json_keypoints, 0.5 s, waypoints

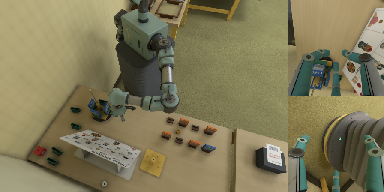R -78 -313 407, -12 48 -87, 42 82 39, 142, tips 0 -82 147, 71 41 147, -71 41 147. L 468 279 911, 3 -2 -100, 25 97 -1, 35, tips 0 26 147, 22 -13 146, -22 -13 147. Base. Camera 619 704 1820, -34 -41 -85, -76 66 -1
{"right": {"points": [-63.1, -370.7, 511.6, -112.0, -379.6, 375.6, -43.4, -247.0, 438.8], "thumb": [0.0, -81.8, 146.7], "index": [70.7, 40.8, 146.7], "middle": [-70.7, 40.8, 146.7]}, "left": {"points": [464.0, 281.1, 1031.3, 475.0, 305.9, 911.2, 461.0, 252.2, 911.6], "thumb": [0.0, 25.8, 146.8], "index": [22.2, -13.0, 146.3], "middle": [-22.3, -12.7, 146.7]}, "base": [0.0, 0.0, 0.000]}

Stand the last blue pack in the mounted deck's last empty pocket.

{"right": {"points": [-63.1, -370.5, 511.8, -112.0, -379.5, 375.8, -43.4, -246.9, 438.9], "middle": [-70.7, 40.8, 146.8]}, "left": {"points": [375.4, 444.1, 1013.8, 369.1, 469.1, 893.4, 387.6, 416.7, 894.3], "thumb": [0.0, 25.9, 146.8], "index": [22.4, -12.9, 146.2], "middle": [-22.4, -12.7, 146.6]}, "base": [0.0, 0.2, 0.000]}
